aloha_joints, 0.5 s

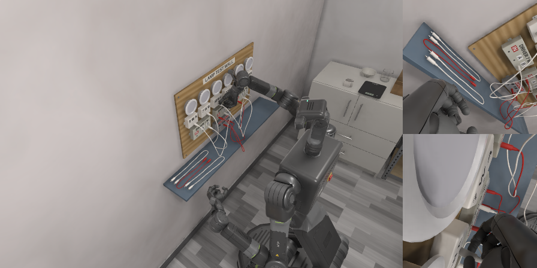R joints 86 35 -56 82 77 -94 150, 599 -153 1179, 43 75 -50, 3 -57 -82, 0, tips 17 37 106, 18 56 108, 7 45 63, -10 43 55, -22 42 51. L joints -20 19 28 130 91 -69 48, 315 204 1009, 7 -100 -6, -94 -9 32, 9, tips 18 -30 106, 17 -65 108, 6 -43 74, -10 -40 66, -21 -39 60. Torso joints 338. Base. Camera -183 877 2149, 50 -54 -68, -77 -64 -5
[-0.350, 0.329, 0.488, 2.267, 1.584, -1.211, 0.841, 0.10, 0.018, -0.030, 0.106, 0.017, -0.065, 0.108, 0.006, -0.043, 0.074, -0.010, -0.040, 0.066, -0.021, -0.039, 0.060, 1.506, 0.616, -0.974, 1.431, 1.347, -1.643, 2.611, 0.00, 0.017, 0.037, 0.106, 0.018, 0.056, 0.108, 0.007, 0.045, 0.063, -0.010, 0.043, 0.055, -0.022, 0.042, 0.051, 0.338, 0.000, 0.000, 0.000]

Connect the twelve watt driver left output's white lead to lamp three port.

[-0.350, 0.329, 0.488, 2.267, 1.585, -1.211, 0.841, 0.10, 0.018, -0.029, 0.106, 0.017, -0.065, 0.107, 0.006, -0.043, 0.074, -0.010, -0.040, 0.066, -0.021, -0.039, 0.060, 1.506, 0.618, -0.974, 1.437, 1.347, -1.644, 2.616, 0.04, 0.017, 0.033, 0.107, 0.018, 0.060, 0.108, 0.007, 0.045, 0.063, -0.010, 0.043, 0.055, -0.022, 0.042, 0.051, 0.338, 0.000, 0.000, 0.000]
